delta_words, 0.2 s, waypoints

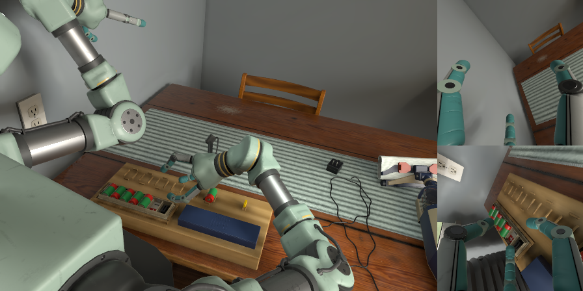R -67 556 667, -77 59 25, 56 81 -18, 63, tips 0 -40 147, 34 20 147, -34 20 147. L -252 201 876, 27 31 91, 94 10 -32, 142, tips 0 82 147, 71 -41 147, -71 -41 147. Camera 675, 5 55 84, 100 -9 0

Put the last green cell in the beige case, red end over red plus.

R right 56 down 5 away 16 ccw 1 tipright 1t500500500i499500500m500500500 L right 0 tipaway 0
